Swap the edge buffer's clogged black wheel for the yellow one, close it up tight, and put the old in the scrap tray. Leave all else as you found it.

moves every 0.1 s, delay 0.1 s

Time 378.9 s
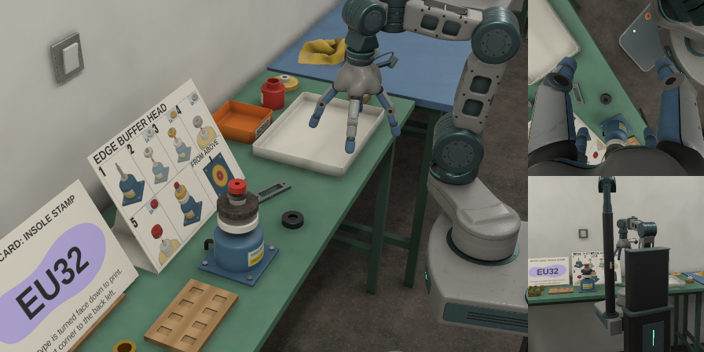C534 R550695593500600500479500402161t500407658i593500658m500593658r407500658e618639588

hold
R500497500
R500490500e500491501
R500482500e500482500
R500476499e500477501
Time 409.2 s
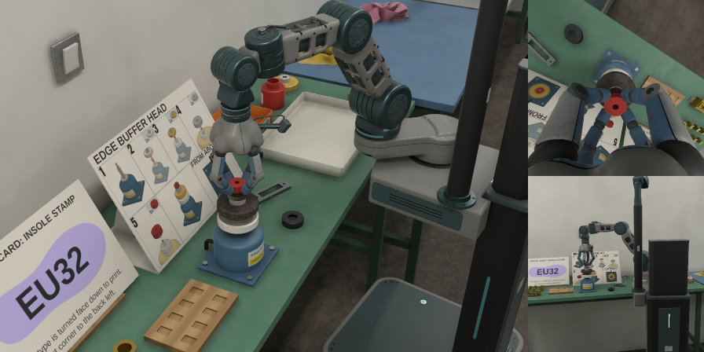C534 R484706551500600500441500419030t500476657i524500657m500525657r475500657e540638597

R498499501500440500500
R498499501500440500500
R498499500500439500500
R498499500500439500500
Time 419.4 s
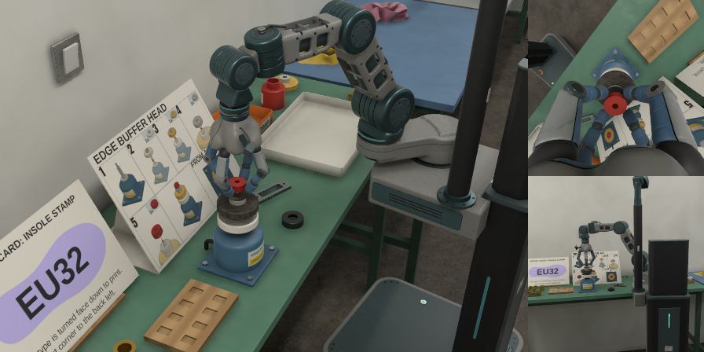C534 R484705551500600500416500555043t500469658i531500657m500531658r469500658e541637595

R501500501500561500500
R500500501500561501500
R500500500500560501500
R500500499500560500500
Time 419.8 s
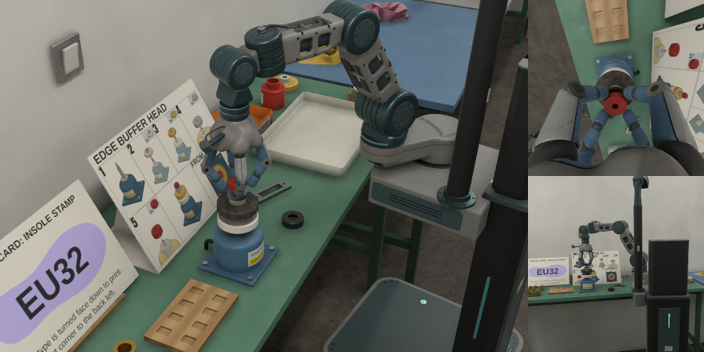C534 R484705552500600500491500600043t500469658i531500657m500531658r469500658e543636592

R500500500500556500500
R500500500500535500500
R501499500500513500500
hold
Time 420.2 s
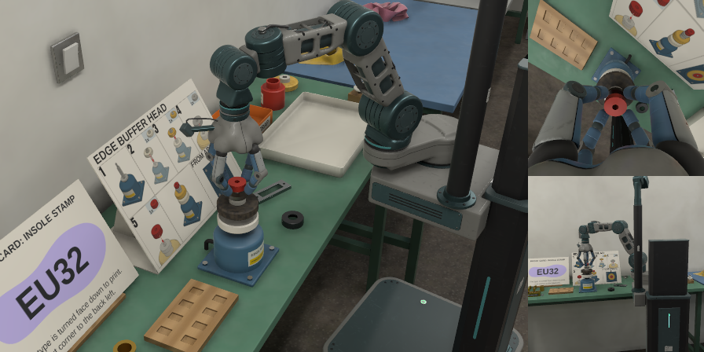C534 R484705551500600500560500580043t500469658i531500657m500531658r469500658e545636590

hold
R500500500500499500500t500505500i495500500m500494500r506500500
R500500500500497500500
R500500500500491500500t500505500m500494500r506500500
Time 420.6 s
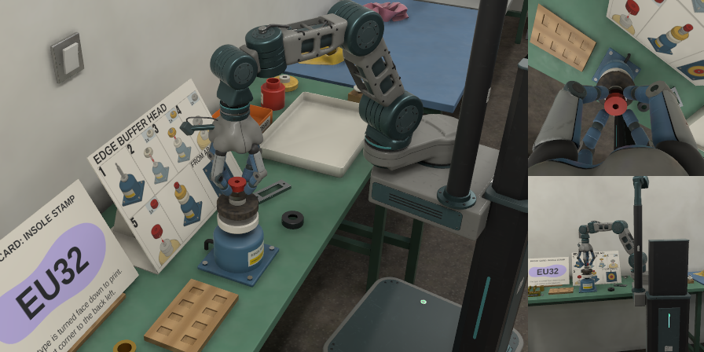C534 R484705551500600500562500579038t500472658i528500657m500528658r471500658e545636590

R500500501500483500500t500505500i495500501m500494500
R500500501500466500500t500502500i499500500m500497499r503500499
R500500501500449500500t500508496i488500495m500487494r514500494
R500501501500441500500t500516492i477500488m500476487r525500487
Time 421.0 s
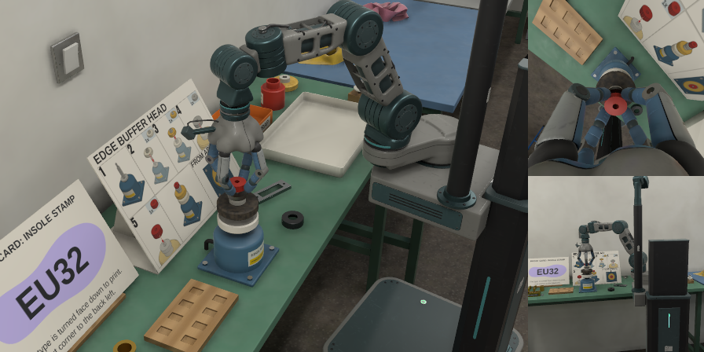C534 R484705551500600500537500593033t500474658i526500658m500526659r473500659e544636591

R500500501500440500500t500520489i471500483m500470482r531500482
R500499501500440500500m500471483
R500499501500439500500r530500483
R500499501499439500500
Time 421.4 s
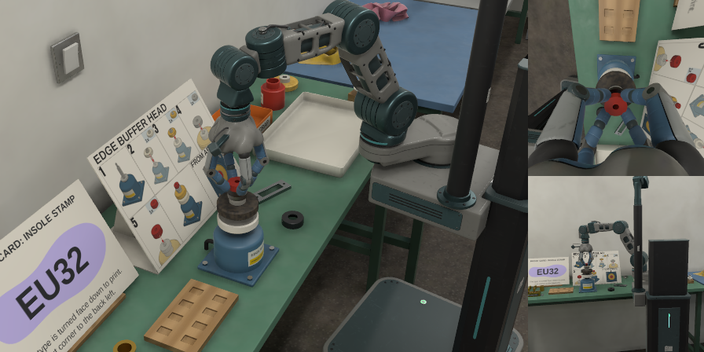C534 R484705551500600501453500588030t500476657i524500657m500524657r475500657e543636593

R500499501500440500500
R499499501500440500500
R499499501500439499500
R499499501500439499500
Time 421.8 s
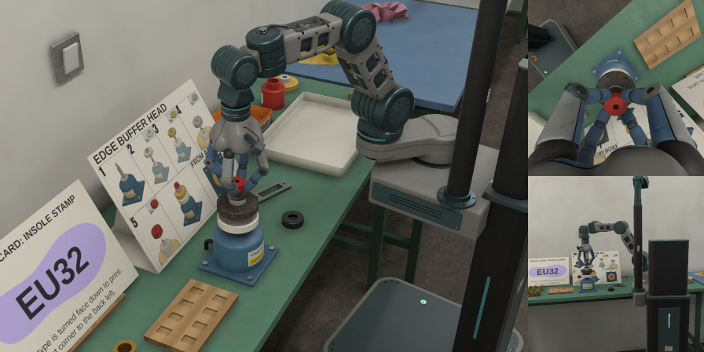C534 R484705551500600500400500507030t500476657i524500657m500524657r475500657e541638596

R500499501500440500500
R500499501500440500500
R499499501500440500500
R499499501500440500500
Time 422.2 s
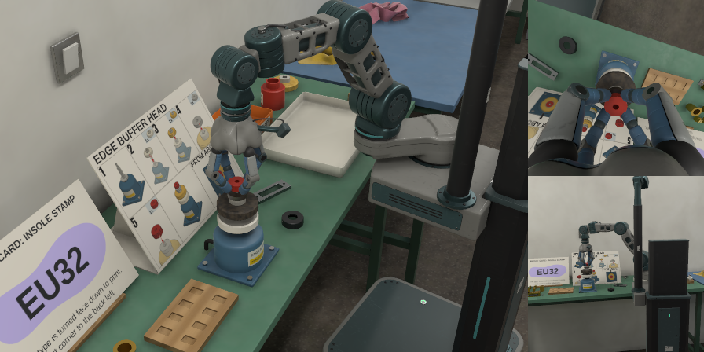C534 R484705551500600500424500434030t500476657i524500657m500524657r476500657e540638597

R499499501500440500500
R499499501500439500500
R499499501500439500500
R499499501500440500500
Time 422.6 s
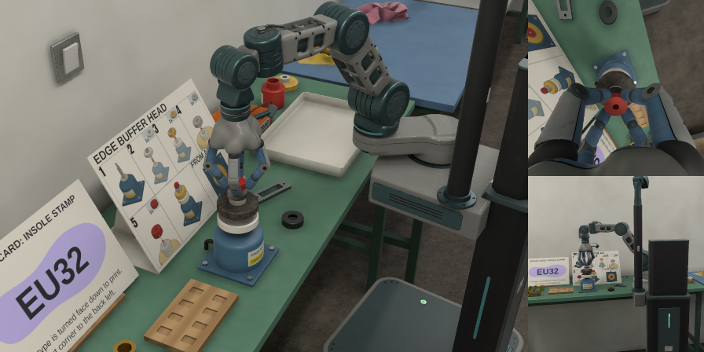C534 R484705551500600500515500401030t500476657i524500657m500524657r476500657e538640599

R499499501500440500500
R499499500500440500500
R499498500500440501500
R500498500500440501500
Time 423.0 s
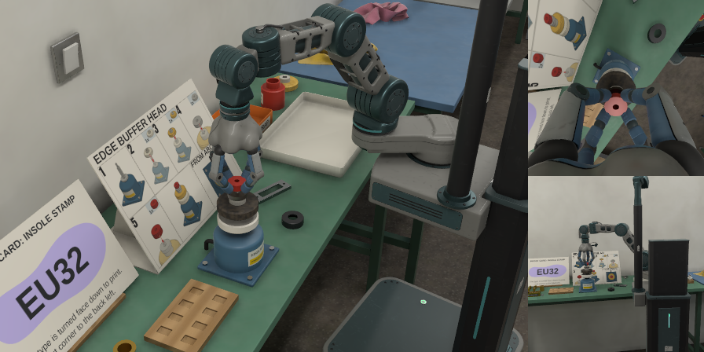C534 R484705551501600500586500449030t500476657i524500657m500524657r476500657e537642600

R500499501500444500500
R500500500500464500500
hold
hold
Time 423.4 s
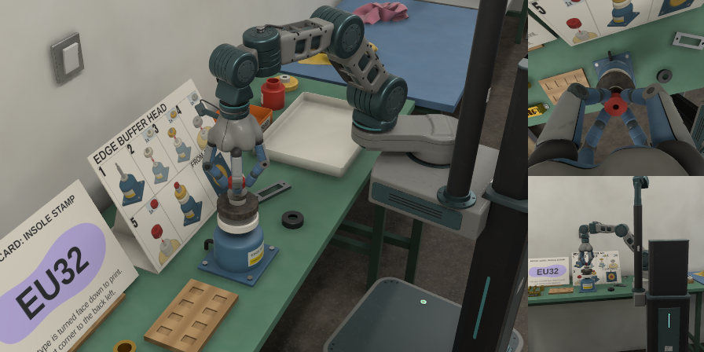C534 R484704552500600500599500510030t500476657i524500657m500524657r475500657e536642601

Rt500516492i476500486m500474486r526500486
R500498500t500512495i481500490m500479490r521499490
R500492501
R498487504500502500500
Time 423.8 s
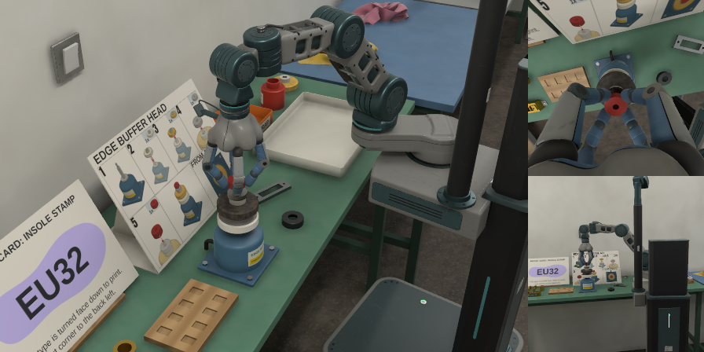C534 R484704552500600500599500512030t500475657i524500657m500524657r475500657e537642601

R492489514500508500500t500513494
R486495525500515500500
R484505535500520500500
R486514539500523500500t500514494i479499490m500478489r522499489
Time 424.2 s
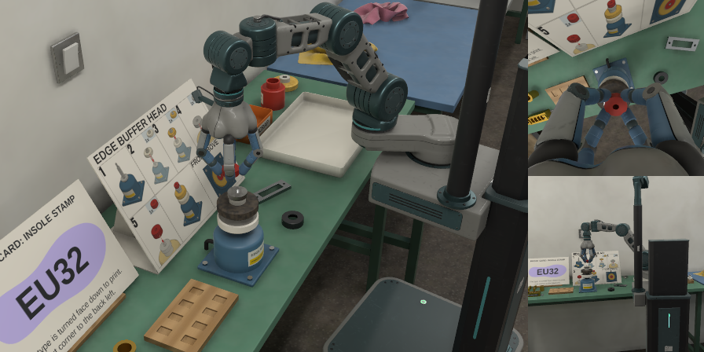C534 R479701561500600500600500492030t500476657i524500656m500524657r476500657e536641606

R490522539500524500500r522499489
R494528538500523500500t500515493i477499488m500475487r525499487
R500532535500523500500t500517492i474499486m500473485r528499485
R505534531500524500500t500518491i473499484m500471483r529499483
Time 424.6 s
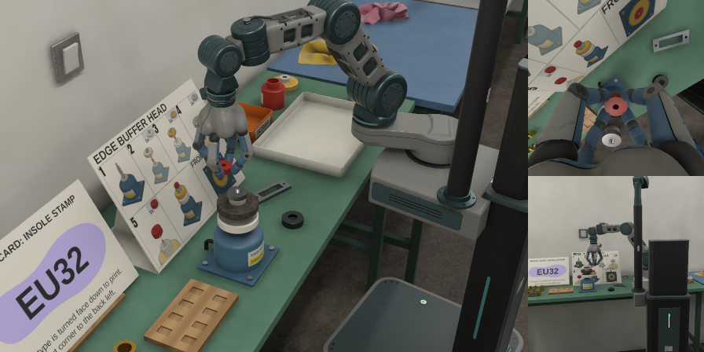C534 R476711575500600500593500463029t500476657i524500656m500524657r476500657e536640614

R509537527500524500500i473499484
R512539523500524500500i473499485r529499484
R514540519500524500500
R515542515500523500500
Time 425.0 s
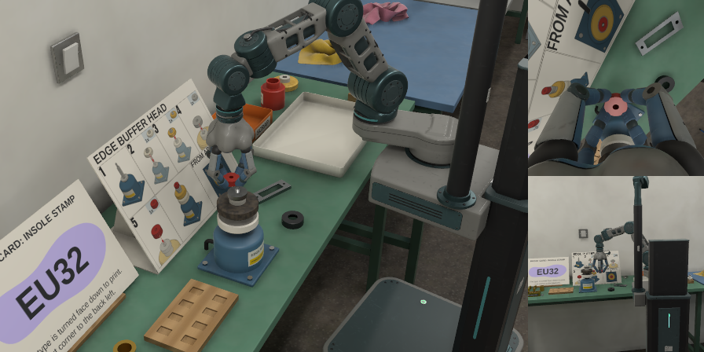C534 R480727586500600500573500432029t500476656i524500656m500524657r476500657e538638621

R514544510500523500500
R512543507500522500500
R508538504500515500500
R504532502
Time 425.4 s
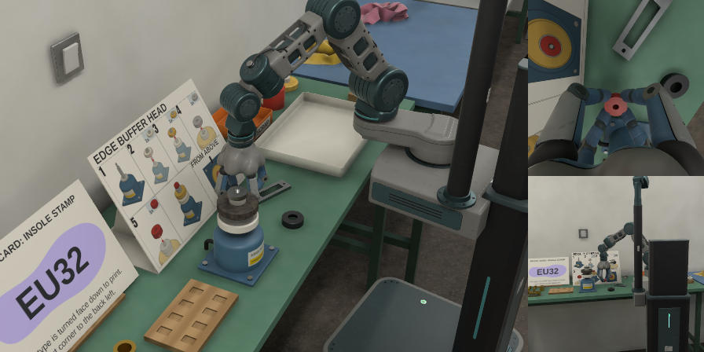C534 R486748590500600500546500411029t500476656i524500656m500524657r476500657e536641621

R501521501500501500500
R500512500
R500504500
Rt500513494i480499490m499479489r521499489
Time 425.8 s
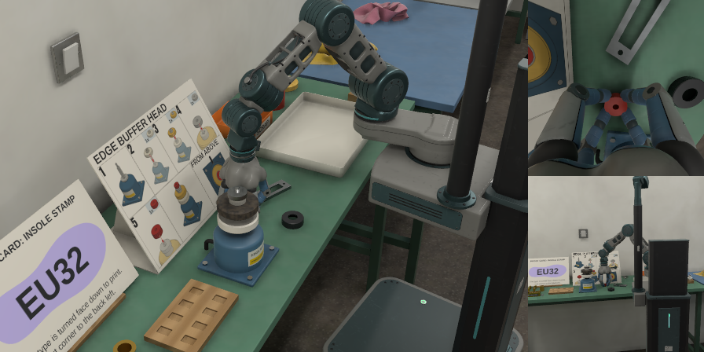C534 R486754591500600500545500411029t500476656i524500656m500524657r476500657e533643620

R500500500t500512495i481499491m499480490r521499490
Ri481499491r521499490
Rt500509496i485499493m500484493r516499493
Rt500503499i495500498m500495498r505500498
Rt500499500i501500500m500501500r499500500
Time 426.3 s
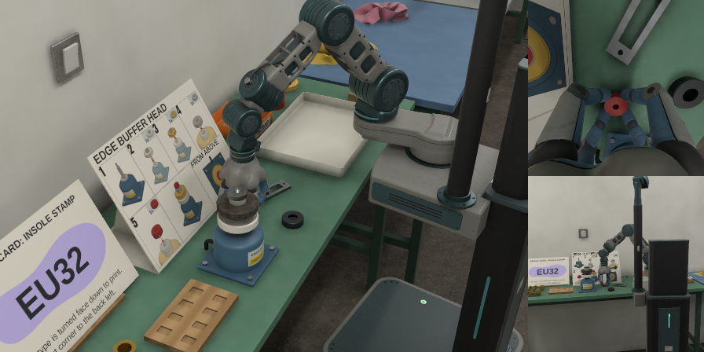C534 R486754591500600500545500411030t500475657i524500657m500524657r475500657e533643620

Rt500497500i503500500m500503500r497500500
R500499500t500495500i505500500m500505500r495500500
R500492500t500484500i516500500m500516500r484500500
R500483500t500487501i514500501m500514500r486500500
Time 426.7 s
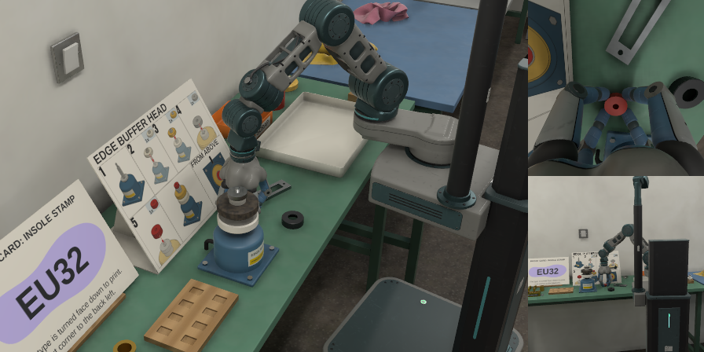C534 R486753591500600500545500411046t500467657i531500657m500532658r468500658e534643620

R500471500r491500500
R500461499t500498500i503500500
R500453496m500501500
R500450493
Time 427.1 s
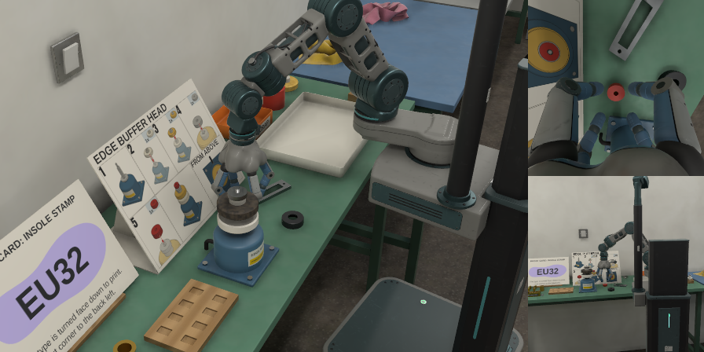C534 R486737590500600500545500411063t500459657i541500657m500541658r459500658e540637623

R499449489
R499449485
R499450480
R499452476500500500500
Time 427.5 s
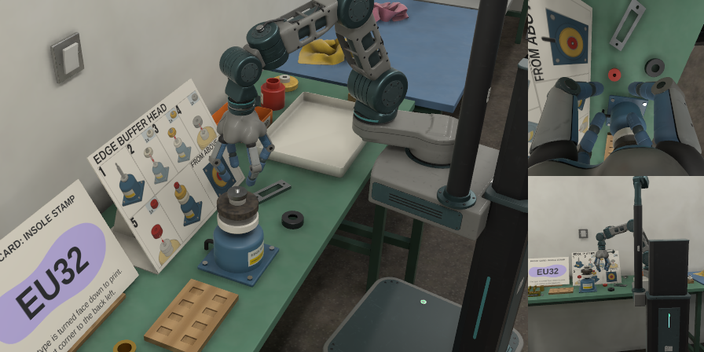C534 R486715584500600500545500411063t500459657i541500657m500541658r459500658e545634623

R498456471
R498460466
R498466460
R497474456
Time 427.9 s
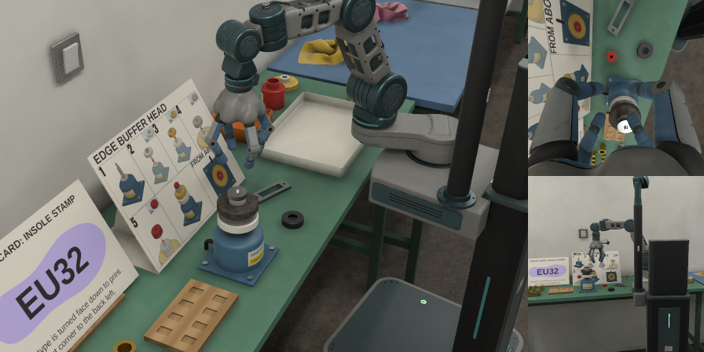C534 R485700572500600500545500411063t500459657i541500657m500541658r459500658e544634617

R497488455
R498502459
R499514470
R499520482
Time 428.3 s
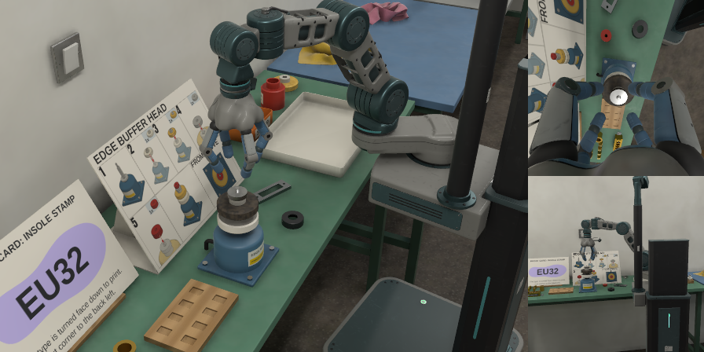C534 R484696555500600500545500411063t500459657i541500657m500541658r459500658e539639602

R499518493e499501495
R500511498e501498499
hold
R500501500
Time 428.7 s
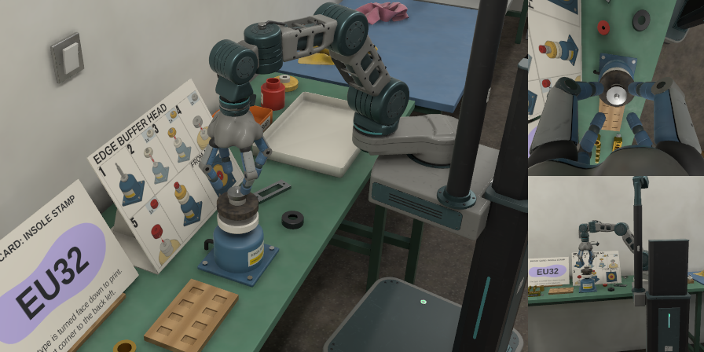C534 R484702551500600500545500411063t500459657i541500657m500541658r459500658e538640599

hold
hold
R501506500t500505500i495500500m500495500r506500500
R501513500
